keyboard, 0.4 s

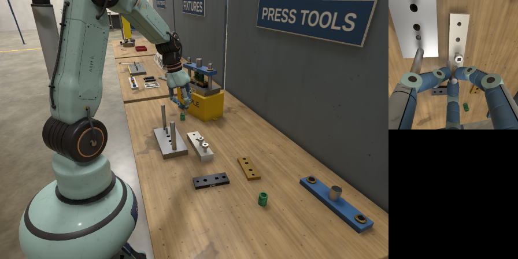R -48 400 908, 21 98 -3, 97 -21 -15, 8, tips 0 -12 146, 10 5 147, -11 6 146. Base. Camera 608, -1 50 87, 100 2 0

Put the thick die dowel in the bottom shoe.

> a33 r13 s10 i1 e32 j1 x8
